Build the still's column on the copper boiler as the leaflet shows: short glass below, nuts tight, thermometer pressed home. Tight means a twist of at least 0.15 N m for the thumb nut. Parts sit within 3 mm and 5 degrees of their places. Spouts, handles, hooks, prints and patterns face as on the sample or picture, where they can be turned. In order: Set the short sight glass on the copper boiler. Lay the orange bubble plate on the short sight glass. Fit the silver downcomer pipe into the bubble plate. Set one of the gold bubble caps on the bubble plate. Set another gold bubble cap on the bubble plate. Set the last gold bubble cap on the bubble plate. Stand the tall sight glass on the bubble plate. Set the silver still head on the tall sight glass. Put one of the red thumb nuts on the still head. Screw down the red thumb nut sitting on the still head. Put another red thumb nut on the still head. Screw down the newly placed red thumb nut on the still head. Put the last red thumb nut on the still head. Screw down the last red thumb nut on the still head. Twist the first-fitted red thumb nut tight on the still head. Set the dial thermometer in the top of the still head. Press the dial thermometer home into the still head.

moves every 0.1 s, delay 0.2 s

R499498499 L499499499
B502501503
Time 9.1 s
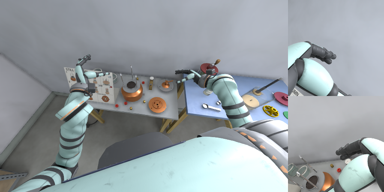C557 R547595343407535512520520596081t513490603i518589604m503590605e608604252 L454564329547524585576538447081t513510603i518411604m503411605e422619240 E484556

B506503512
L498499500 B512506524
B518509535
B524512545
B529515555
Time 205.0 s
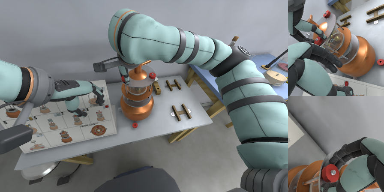C552 R486562321500600500468500595034t510516605i520562605m506562605e565536313 L467560286500600500443500418036t513485604i520436606m506437605e382523248 E486537

R501493499
R500485499
R501482492501497500500t500497500i500503500m500503500
R503482480501492499500
R504492469501486499500t500497500i500503500
R505508460502480499500e506514502
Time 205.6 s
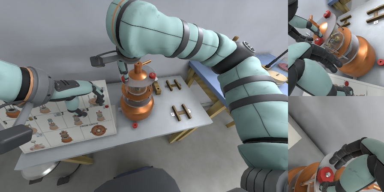C552 R486558320500600501466499594033t512516605i520562605m506563605e565532312 L467560286500600500443500418036t513485604i520436606m506437605e382523248 E486537

R506525461502477498500e505532504
R507539469502476497500e506549503
R507549477502475497500e510565499
R508554484502475497500e515576492
R509555489502475498500
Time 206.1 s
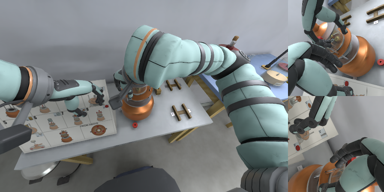C552 R489566302503600505434498575039t512514605i520565605m506565605e568542313 L467560286500600500443500418036t513485604i520436606m506437605e382523248 E486537

R510555493502475498500
R510551496503477498500
R510545498503479498500
R508536499502483498500e519532474
R505525500501489498500e512520482
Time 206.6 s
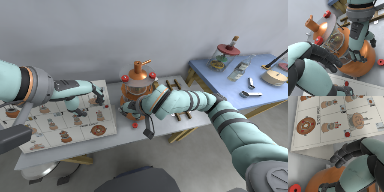C552 R493596297503599511407498537039t512514605i520565605m506565605e580580302 L467560286500600500443500418036t513485604i520436606m506437605e382523248 E486537

R503514500501494499500e506510490
hold
hold
hold
R501506501
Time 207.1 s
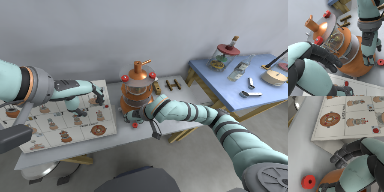C552 R496609297502599514402500518039t512514605i520565605m506565605e586590293 L467560286500600500443500418036t513485604i520436606m506437605e382523248 E486537

R501514502
R501521502
R501526503
R501526503500500500500
R501522502
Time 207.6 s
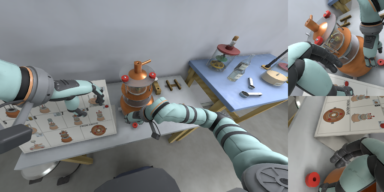C552 R496615298503599514402500519039t512514605i520565605m506565605e587594290 L467560286500600500443500418036t513485604i520436606m506437605e382523248 E486537

R501516501
R501511501
R501505500
hold
R500499499
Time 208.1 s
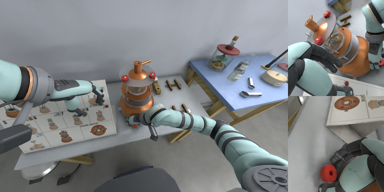C552 R496626300503599514402500519039t512514605i520565605m506565605e589599284 L467560286500600500443500418036t513485604i520436606m506437605e382523248 E486537

Rt500504500i500497500m499497500
Rt500509500i500492500m499492500
Rt500513500i500488500m500488500
Rt500504500i500496500m500496500
Rt501505499i499498499m500499499
Rt501510497i499497499m500498498
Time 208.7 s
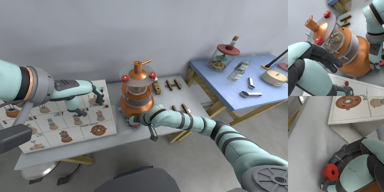C552 R496627300503599514402500519025t512521605i520558605m505558605e589599284 L467560286500600500443500418036t513485604i520436606m506437605e382523248 E486537

Rt502514496i499494498m500495498
Rt501512497
Ri499492498m500494498
hold
hold
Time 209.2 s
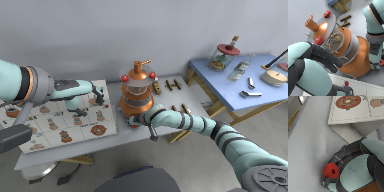C552 R496627300503599514402500519022t513524604i520558605m505557605e589599284 L467560286500600500443500418036t513485604i520436606m506437605e382523248 E486537

R500489500t501512497
R500477499
R499463498500499500500e494485518
R498451498e491476525
R496441498500499500500e488465533
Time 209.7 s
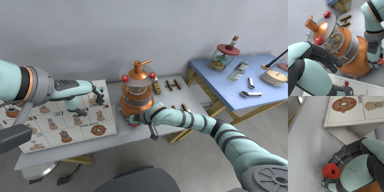C552 R496622300503599514402500519021t513523604i520558605m506557604e589597286 L467560286500600500443500418036t513485604i520436606m506437605e382523248 E486537

R494435498e484455536
R493433499499498500500e482449534
R491433502499497500500e482446529
R489433508500497500500e482446523
R489434514500497500500e482450517
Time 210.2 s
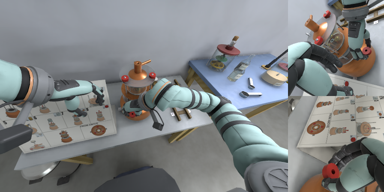C552 R494591299502599514401500516021t512523604i520558605m506557604e582576303 L467560286500600500443500418036t513485604i520436606m506437605e382523248 E486537

R489438521500497500500e483458511
R489443530500496500500e482466508
R492451541500495500500e483476505
R496460550500495501500e483484503
R502475557501495501500e486494502
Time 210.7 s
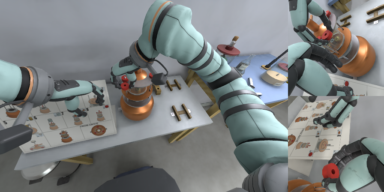C552 R488556310502599514400501510021t512523604i520558605m506557604e572549312 L467560286500600500443500418036t513485604i520436606m506437605e382523248 E486537

R509491560501495500500e489503501
R516508554501496500500
R519521543501496500500
R515524526
R509521511
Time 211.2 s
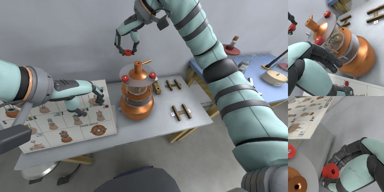C552 R490546339500599513400500499021t512523604i520558605m506557604e566546313 L467560286500600500443500418036t513485604i520436606m506437605e382523248 E486537

R504511503
R501503500501500500500
hold
hold
hold
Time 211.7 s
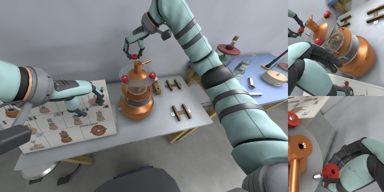C552 R494555347500599514400500497021t512523604i520558605m506557604e567552312 L467560286500600500443500418036t513485604i520436606m506437605e382523248 E486537

R501500499499500499500
R502502498498500499500
R502502498498500500500
R502502499498500500500
R501503499
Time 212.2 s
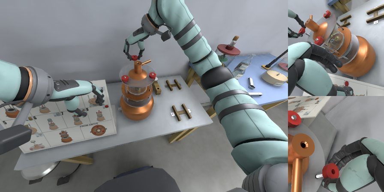C552 R494556347501599512400501497021t512523604i520558605m506557604e567552312 L467560286500600500443500418036t513485604i520436606m506437605e382523248 E486537

R500504499
R500504499
R501504499
R501504499
R501504499
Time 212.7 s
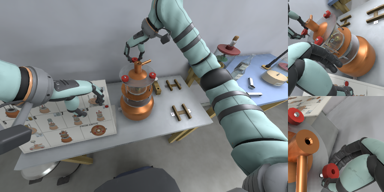C552 R494559347501599510400501497021t512523604i520558605m506557604e568554312 L467560286500600500443500418036t513485604i520436606m506437605e382523248 E486537

R500504498
R500503498
R501501499
hold
R501499498
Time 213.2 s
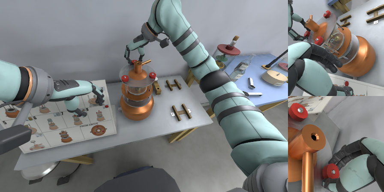C552 R494561347501599510400501497021t512523604i520558605m506557604e568556312 L467560286500600500443500418036t513485604i520436606m506437605e382523247 E486537

hold
Rt501509497i500495499m500496499
Rt501503500i500498500m500499500
Rt500499500i500501500m500501500
Rt500499500i500501500m500501500
Rt500498500i500502500m500502500
Rt500498500i500502500m500502500
Rt500496500i500504500m500504500
Ri500502500
Rt501496500m500501500
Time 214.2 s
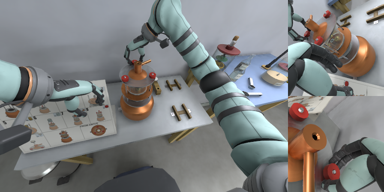C552 R494562347501599510400501497027t512520604i520560605m505560605e568556312 L467560286500600500443500418036t513485604i520436606m506437605e382523248 E486537

Rm500501500
R499498499499500500500
R494499495494500500500
R488499491490500500500
R486499490493500501500
R487499491
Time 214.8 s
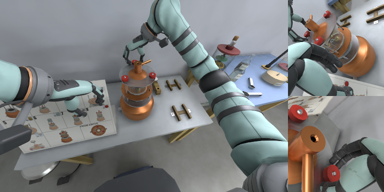C552 R493562346501600506400501497034t512516604i520562605m505563605e567556312 L467560286500600500443500418036t513485604i520436606m506437605e382523248 E486537

R485499495500500500500t499506499
R483499500t499507499
R487499508
R492499514t496505500
R500499517
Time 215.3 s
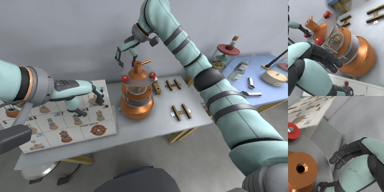C552 R485562343500600500400500497035t515515604i520562605m505563605e561554313 L467560286500600500443500418036t513485604i520436606m506437605e382523248 E486537

R507498516t497500500
R513498510t499498500
R516498504t500497500e505504500
R515498497t501497500
R513498492
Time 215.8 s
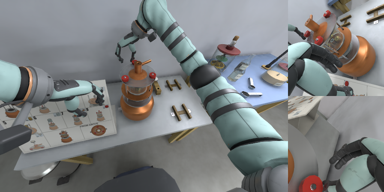C552 R486562351500600499400500497031t512519604i520562605m505563605e557552313 L467560286500600500443500418036t513485604i520436606m506437605e382523247 E486537

R509498489
R505498487t503499501
R501498485t504500501
R497498485t505503500
R492499487t505505500
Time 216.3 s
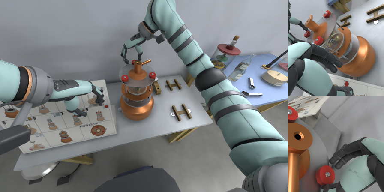C552 R491562348500600500400500497037t509513604i520562605m505563605e563555312 L467559285500600500443500418036t513485604i520436606m506437605e382523247 E486537

R488499491t503506500
R485499496t501506500
R485499501t499506499
R487498507
R492498513t497503499
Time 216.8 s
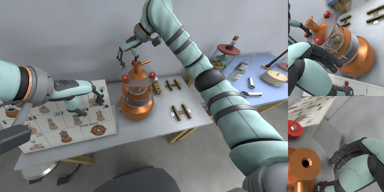C552 R487562343500600500400500497035t516515605i520562605m505563605e562555313 L467559286500600500443500418036t513485604i520436606m506437605e382523248 E486537

R499499516t497500500
R507499515t498498500
R513498510t499496500
R516498505
R516498498t500495501
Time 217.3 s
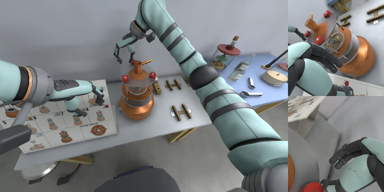C552 R484562350500600499400500497030t513520604i520562605m505563605e557553313 L467560286500600500443500418036t513485604i520436606m506437605e382523247 E486537

R514498492t500496501
R509498488
R504499486
R501499486t504501500
R498498487
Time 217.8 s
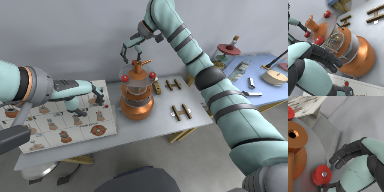C552 R491562349500600500400500497036t510514605i520562605m505563605e563554312 L467559285500600500443500418036t513485604i520436606m506437605e382523247 E486537

R493499488t504505500
R489499490
R485498495t501507499
R484498501t500506499
R487499508t498506499
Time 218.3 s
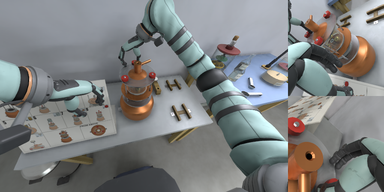C552 R489562343500600500400500497038t515512605i520562605m505563605e564555312 L467559286500600500443500418036t513485604i520436606m506437605e382523248 E486537

R492499513t497503500
R499499516t497501500
R506499516t497499500
R513498510t498497500
R516497504t500497500e506504499
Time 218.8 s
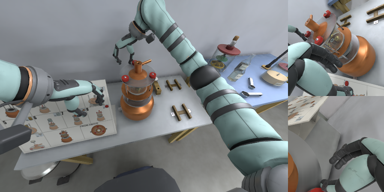C552 R483562348500600499400500497030t514520604i520562605m505563605e557553313 L467560286500600500443500418036t513485604i520436606m506437605e382523248 E486537

R516498498
R513499492
R509498488t502497501
R505498486
R501498486
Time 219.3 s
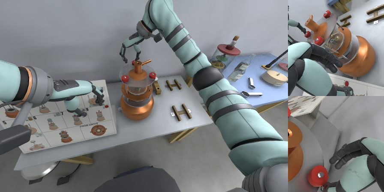C552 R490562350500600500400500497033t510517604i520562605m505563605e561554312 L467560285500600500443500418036t513485604i520436606m506437605e382523247 E486537

R497499486t504503500
R493499488t504505500
R489499490t503506500
R485499495t502507499
R483498500t501509499
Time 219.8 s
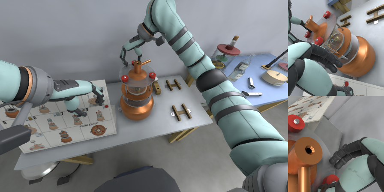C552 R490562344500600500400500497039t513511605i520562605m505563605e564555312 L467559286500600500443500418036t513485604i520436606m506437605e382523248 E486537

R485498507
R490499513t496508499
R498499516t496503500
R506498516t497498500
R513498510
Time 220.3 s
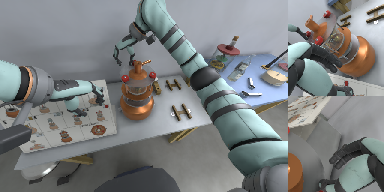C552 R483562346500600500400500497031t515519604i520562605m505563605e557554313 L467560286500600500443500418036t513485604i520436606m506437605e382523248 E486537

R516498504t500496500
R516498498
R514499492
R510498488t502495501
R506498487
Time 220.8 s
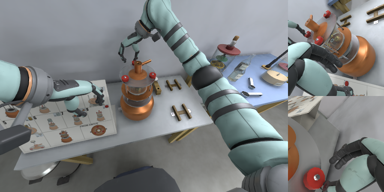C552 R489562351500600500400500497030t511519604i520562605m505563605e560553313 L467559285500600500443500418036t513485604i520436606m506437605e382523247 E486537

R504498490t508492502
Rt512492502
Rt515491502
R501498495t517492502
Rt519492501
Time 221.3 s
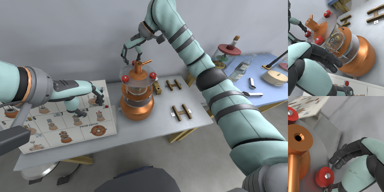C552 R492562347500600500400500497031t503519603i520562605m505563605e564554312 L467559285500600500443500418036t513485604i520436606m506437605e382523247 E486537

Rt520492501
R501498493t521493500
R500498488t521495500
R497498486t512501499
R493499489t495504500
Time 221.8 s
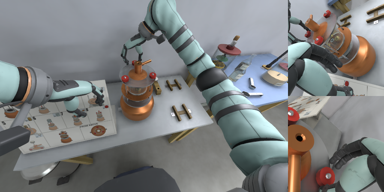C552 R492562347500600500400500497040t516510605i520562605m505563605e564554312 L467559285500600500443500418036t513485604i520436606m506437605e382523247 E486537

R489500493t490505500
R485499497t489505500
R485498502t492503500
R489498508
R494499514t495502500
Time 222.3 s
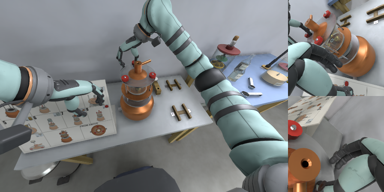C552 R486562343500600500400500497036t517514604i520562605m505563605e562555312 L467560286500600500443500418036t513485604i520436606m506437605e382523247 E486537

R501499517t495500500
R508499516t495499500
R514499510
R517498503t499498500e506504500
R516497496t501499500
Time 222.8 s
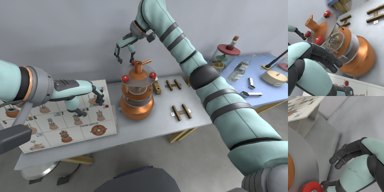C552 R484562350500600499400500497032t512518604i520562605m505563605e557552313 L467560286500600500443500418036t513485604i520436606m506437605e382523248 E486537

R512498491t502499500
R507498489
R504498488t505498501
Rt508497501
Rt512497501
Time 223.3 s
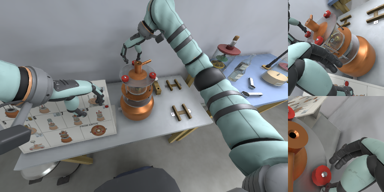C552 R491562349500600500400500497032t507518603i520562605m505563605e563554312 L467560285500600500443500418036t513485604i520436606m506437605e382523247 E486537

R501498494t514496501
Rt516496501
Rt518496501
R503497495t513502502i500496500m500497500
R507498495t510509501i500491500m500491500
R510498495t509500501i500498500m500498500
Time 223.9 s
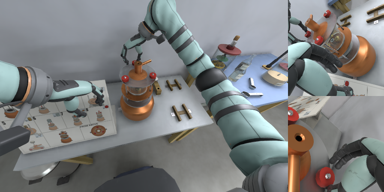C552 R491562347500600500400500497032t504518603i520562605m505563605e564554311 L467559285500600500443500418036t513485604i520436606m506437605e382522246 E486537

R507498495t509509499i499495499m500495499
Rt511518495i498490497m499491497
Rt509531487i498483495m499485494
Rt509529488
R500498497500503500500i498482494m500488495
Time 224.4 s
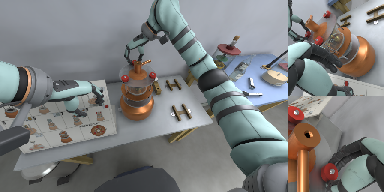C552 R494562347500600500400500497019t506525603i520557605m505556604e566555312 L467559285500600500443500418036t513485604i520436606m506437605e382523247 E486537

R500498497500510500500i497483494
R500498497500516500500
R500498497500518500500
R500498497500519500500
R500498497500519500500
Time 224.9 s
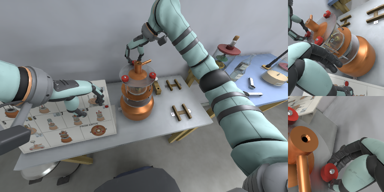C552 R494562347500600500401500511015t503527603i521555605m506554604e568555311 L467559285500600500443500418036t513485604i520436606m506437605e382523247 E486537

R500498497500516500500t514525490i497486495
R500498498500509500500t515523491m499489496
Rt516522492i497487496
Rt516521492i497488496m499490496
Rt517520493i497489496m499491496
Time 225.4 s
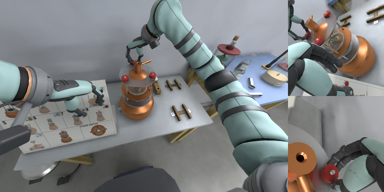C552 R494562347500600500408500538012t500529602i521554605m506554604e572555311 L467559285500600500443500418036t513485604i520436606m506437605e382523247 E486537

R501498498501503500500t517518494m499492497
R501498498501510500500t517517495i497490497e499502500
R500498498500516500500
R500498497500519500500m500493497
R500498497500520500500t517517494
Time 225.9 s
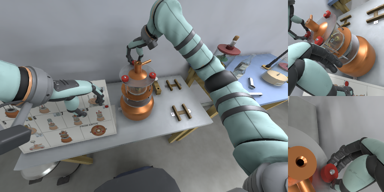C552 R494562347500600500412500547012t501529602i522554605m505553604e572555311 L467560285500600500443500418036t513485604i520436606m506437605e382523247 E486537

R500498498500520500500
R499498498500517500500t518516495i496489496
R499498497500510500500
hold
Rt519518494
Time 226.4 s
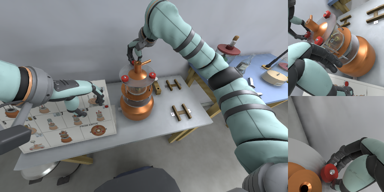C552 R494562347500600500432500573012t501529602i521554605m505553604e573551311 L467560285500600500443500418036t513485604i520436606m506437605e382523247 E486537

hold
R499498498500502500500
R499498498500505500500
R499498497501508500500t512513497i498492498m500495498
R499498498500509500500t503503500i499498500m500499500
R499498498500508500500t500499500i500501500m500501500
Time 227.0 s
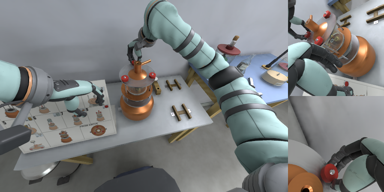C552 R494562347500600500434500575012t501529602i521554605m505553604e573550311 L467559285500600500443500418036t513485604i520436606m506437605e382523247 E486537

R500498498500508499500t502498500i500502500m500501500
R501498498500507499500t503498501i500503500m500502500
R500498498500506500500t503497501i500503500m500502500
R500497498500505500500t506489502i500507500m500506500
Rt511487502i499506500
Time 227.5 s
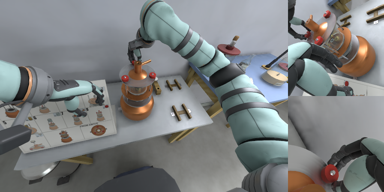C552 R494562347500600500446500584015t498528601i521556605m506556604e573548312 L467560286500600500443500418036t513485604i520436606m506437605e382523247 E486537

Rt514488502i499503500m500503501
Rt509496501m500501501
Rt504500501
R500496499 L503498501t500499500i500501500
R500488499 L508495505
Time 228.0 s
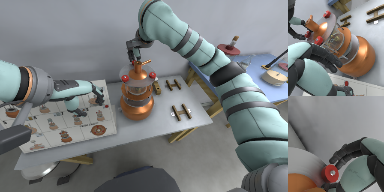C552 R494562347500600500450500586034t511515604i520562605m506561605e573547312 L467560286500600500443500418036t513485604i520436606m506437605e382523248 E486537

R503478499t501501500 L514491511
R509468498 L522486517
R520465498500501500500t501496500i500504500m500504500 L530482524
R540474497500502500500t500491500i500509500m500510500e528491492 L537480530
R556490496500503501500t500489500i500511500m500511500e543502487 L542481533
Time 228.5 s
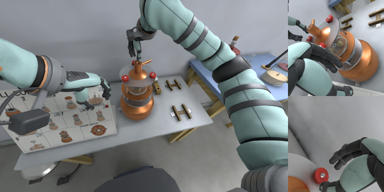C552 R495553347500600500450500586032t512517604i520562605m506561605e573541312 L473556291500600500443500418035t513484604i520437606m506437605e388521255 E486537

R561511495500503500500m500508500e552513481 L545487536
R559527495500503500500e552521476 L544494537
R553537495500503500500e549525472 L542502538
R548542495500502499500e544524469 L539507537501499499500
R542541495499502499500e537521469 L533511532
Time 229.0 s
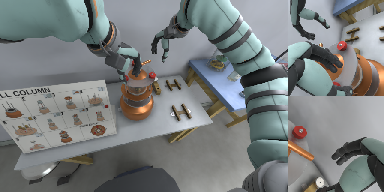C552 R522553346499600500454499589054t513506604i520573605m506573605e596543303 L495549310499600499443499418035t513484604i520437606m506437605e410517273 E486537

R535534495e527515473 L526512525
R525523496500501499500 L517511517
R516512497 L509508509
R507504498 L502504503
hold
